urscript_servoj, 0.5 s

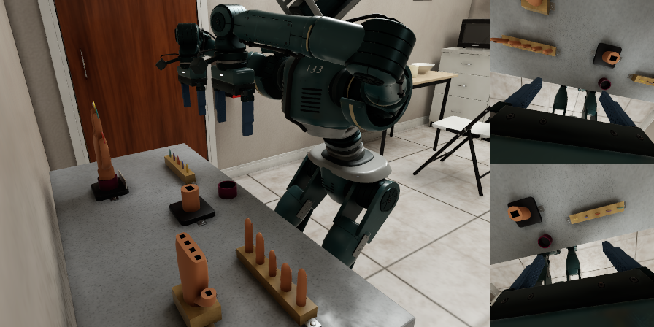R joints 118 55 -96 120 -67 97 -114, 361 -207 253, 0 0 -100, 0 -100 0, 110. L joints 118 36 -93 105 -64 98 -110, 399 121 290, 0 0 -100, 0 -100 0, 110. Torso joints 310. Base. Camera 740 773 510, -45 -80 -40, -87 50 -3
servoj([2.0674, 0.9540, -1.6710, 2.0925, -1.1693, 1.6924, -1.9930]) # right
rq_move(0) # right
servoj([2.0673, 0.6252, -1.6154, 1.8313, -1.1170, 1.7023, -1.9139]) # left
rq_move(0) # left
set_torso([0.310])
set_base([0.000, 0.000, 0.0000])

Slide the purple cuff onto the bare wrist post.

servoj([1.9644, 0.8396, -1.7052, 2.1672, -1.2651, 1.5599, -1.8419]) # right
rq_move(65) # right
servoj([2.0480, 0.6671, -1.6624, 1.7820, -1.1627, 1.6925, -1.7917]) # left
rq_move(117) # left
set_base([0.000, 0.000, -0.0002])
